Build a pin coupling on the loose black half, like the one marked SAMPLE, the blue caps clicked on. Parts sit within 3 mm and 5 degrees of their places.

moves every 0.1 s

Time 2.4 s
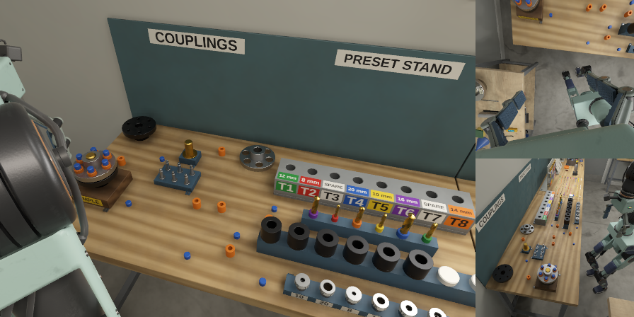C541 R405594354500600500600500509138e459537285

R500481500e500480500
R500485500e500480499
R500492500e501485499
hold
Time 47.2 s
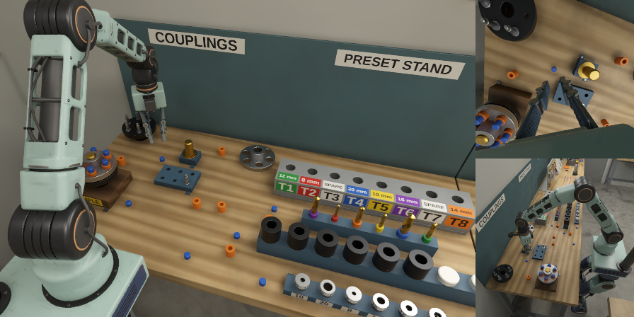C541 R431668469499600500596501527028e422549397

R533508461499506500500
R533509462499505499500
R533510462500505499500
R531512463500506500500
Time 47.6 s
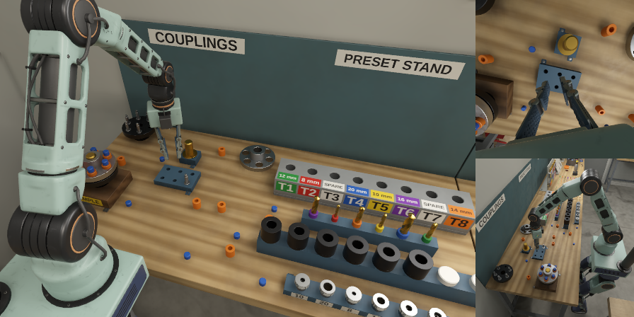C541 R446672452499600500598500519028e428544389

R529516466499506500500
R523520473499505500500
R512525485499504500500
R503525495499503500500
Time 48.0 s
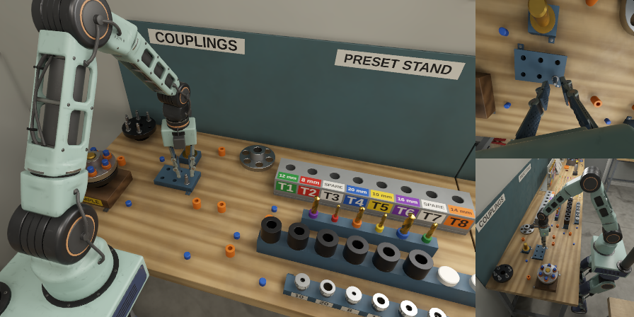C541 R456681441499600500599501511028e433544388

R500520500
R500512501
hold
hold
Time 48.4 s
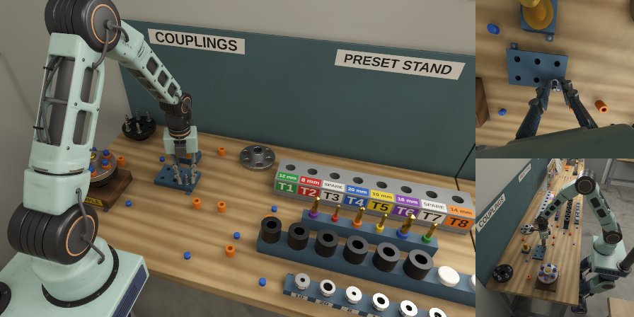C541 R456687441499600499600501509028e434547392

R500500500
hold
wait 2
R500500500500500500472
hold
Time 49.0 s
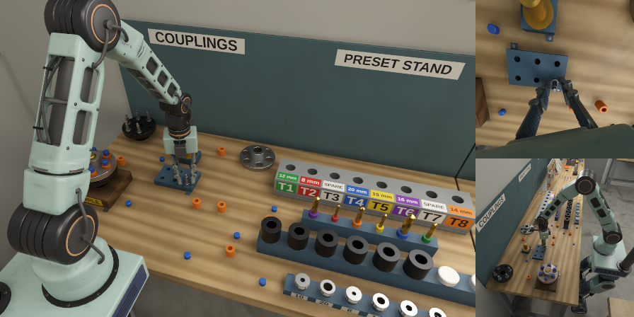C541 R456687441499600499600501509026e434547392

hold
hold
hold
hold
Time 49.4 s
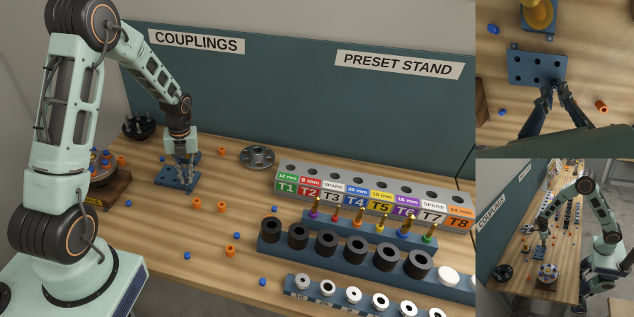C541 R456687441499600499600501509010e434547392

R500497500
R500490500
R499480501
R498467503
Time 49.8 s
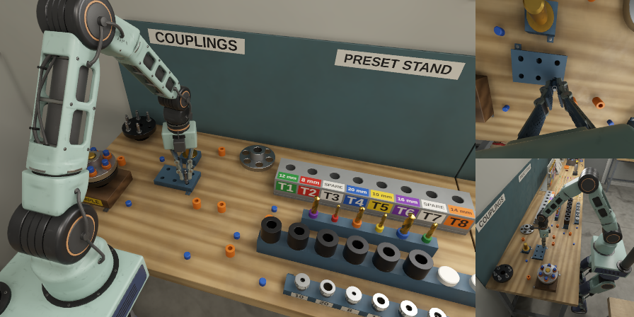C541 R456681441499600499600501509010e433545389

R494462511
R484470526500500500500
R475482539
R471490546
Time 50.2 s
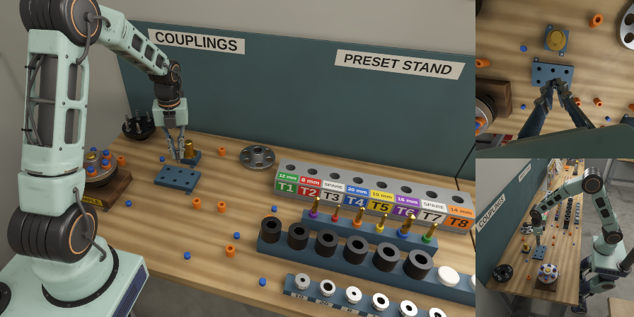C541 R448669454499600499600501509010e428543387

R471495546
R471497546
R470498547e485520526
R471499546
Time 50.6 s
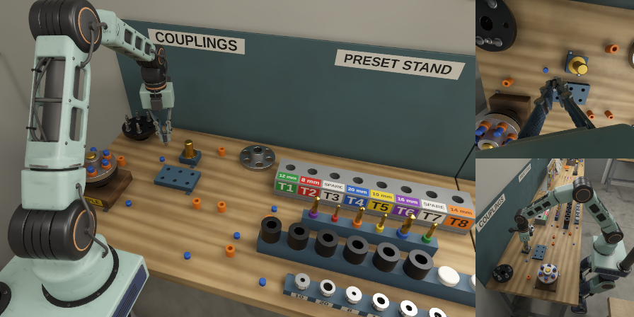C541 R434667474499600499600501510010e423551399

R471501546
R471502547
R471503546
R472504544
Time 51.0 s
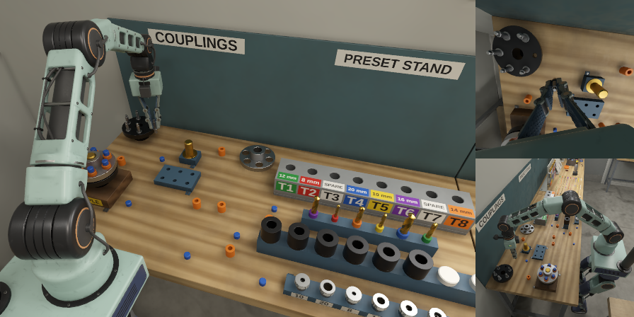C541 R421669494499600498600501509010e417565411

R475505541
R480507534
R485507526
R491506517
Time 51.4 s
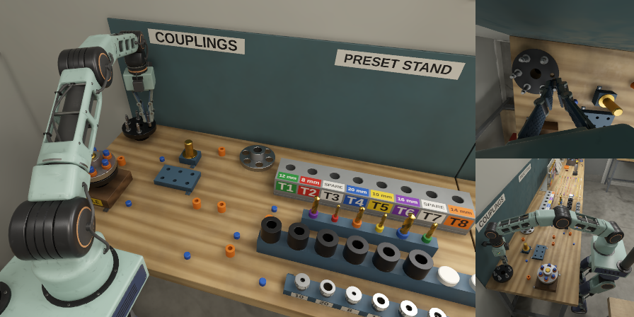C541 R413672507499600499600501510010e414582421

R495505509
R498503504
hold
R500500500
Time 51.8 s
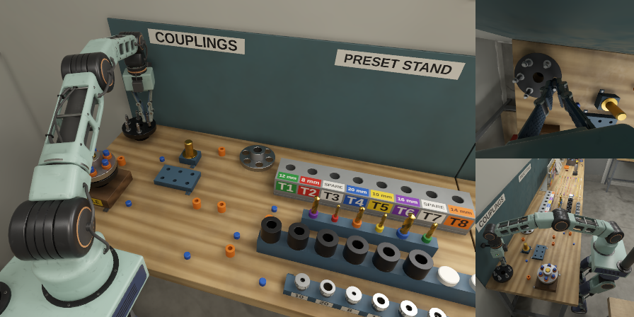C541 R412673509499600499600501509010e414586423

hold
R500500500
R500501500
R500503500
R500505500
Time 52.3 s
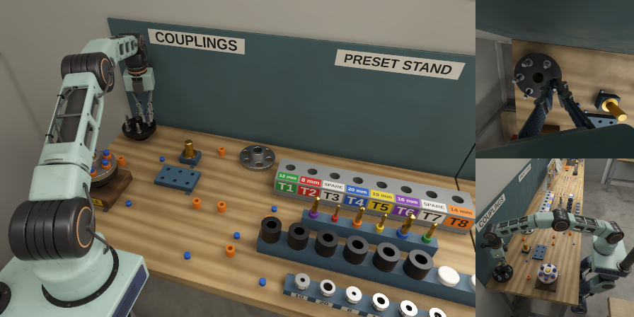C541 R412673509499600499600501509010e414586423

R500505500
R500505500
R500505500
R500505500
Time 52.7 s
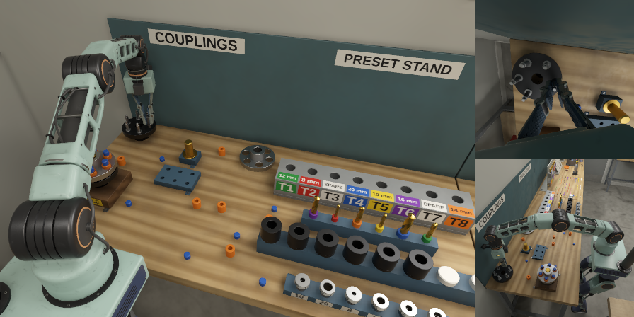C541 R412676509499600499600501509010e414587423

R500504500
R500505500
R500505500
R500505500
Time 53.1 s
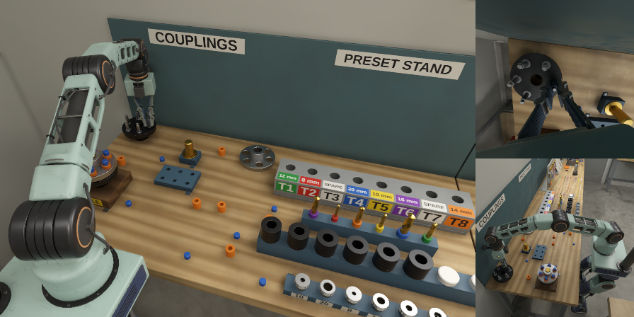C541 R412678509499600499600501509010e414588423

R500504500
hold
hold
R500502500500500500513
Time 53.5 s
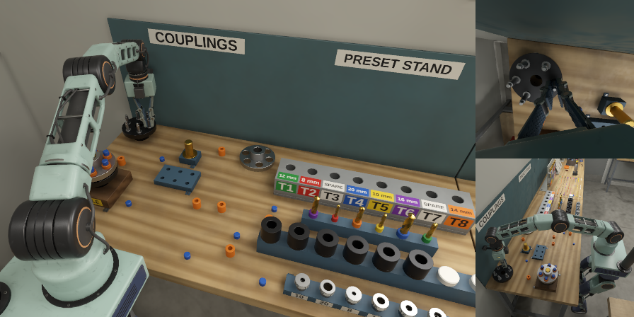C541 R412679509499600499600501509010e414588424

hold
hold
hold
R500497500
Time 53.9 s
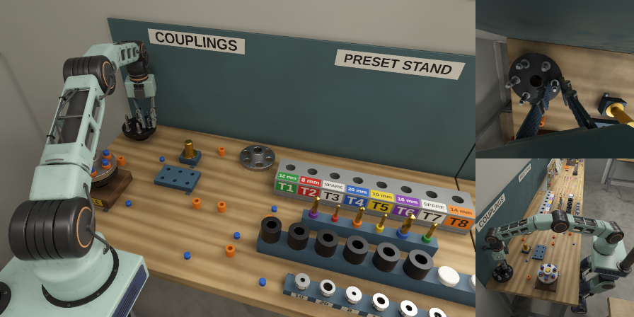C541 R412679509499600499600501509024e414588424

R500490500
R500481500
R501470499
R506465495501500500500
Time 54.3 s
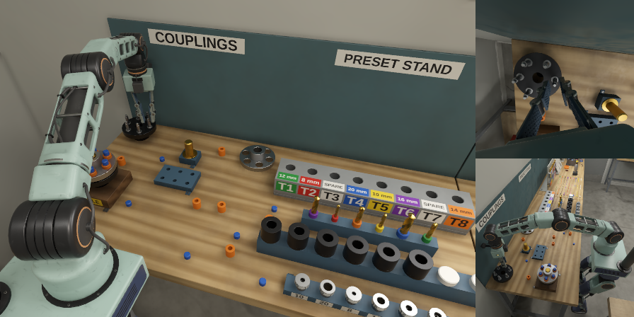C541 R413672509499600500600501509024e414585422

R519468485
R531475475501500500522
R537482471
R539487469501500500500
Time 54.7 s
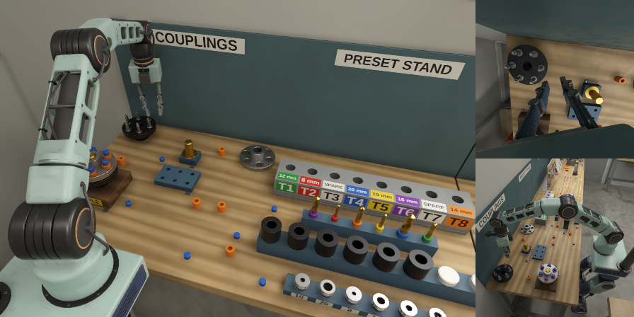C541 R424660500499600502600501510035e419568413

R539492469
R539497468501500500500
R539503469
R538510470500500500500
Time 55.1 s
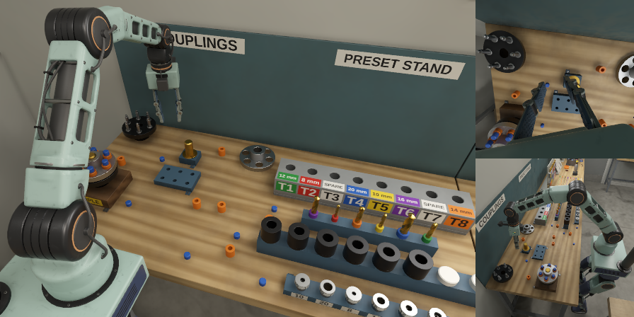C541 R439658488499600504600501510046e426556403

R534521473501500500500
R527531478
R517538486
R508539493501500500500
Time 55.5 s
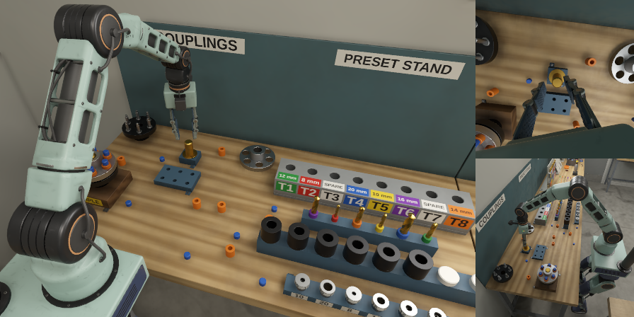C541 R454671476498600505600501510046e432555401

R503533498
R501526499
R500518500
R500511500
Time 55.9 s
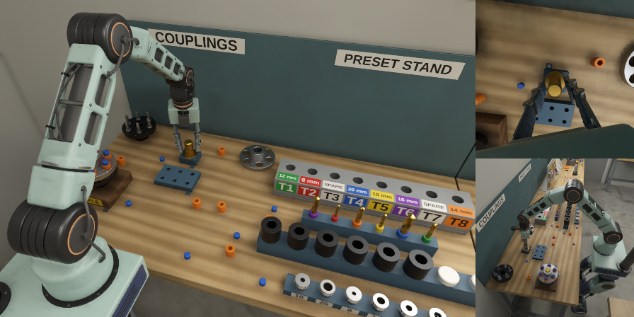C541 R454683476498600506600501510046e434559405

R500504500
hold
R500500500
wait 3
R500500500500500500460
R500500500500500500460
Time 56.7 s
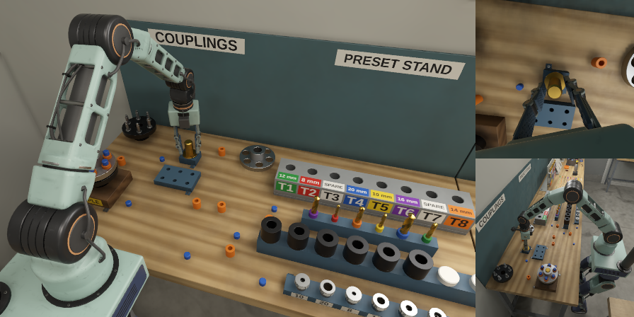C541 R454684476498600506600501510046e434560405

R500500500500500500460
R500500500500500500460
hold
hold
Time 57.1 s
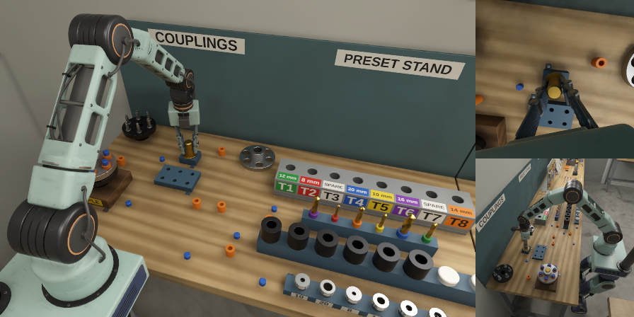C541 R454684476498600506600501510029e434560405

R500497500
R500489500
R500477500
R500464501e492485488
